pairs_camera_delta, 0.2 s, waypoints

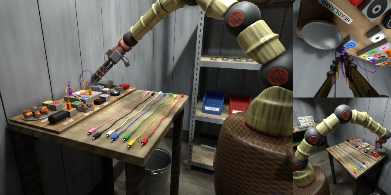R -274 -113 1063, -67 74 2, 29 29 -91, 11. Base. Camera 310, 0 -95 -31

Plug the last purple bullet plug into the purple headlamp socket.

position x=+0 y=+0 z=+0 rotation rx=-0.1 ry=-0.2 rz=-0.3 grip=-10 | base forward=+0 left=+0 turn_left=+0.0
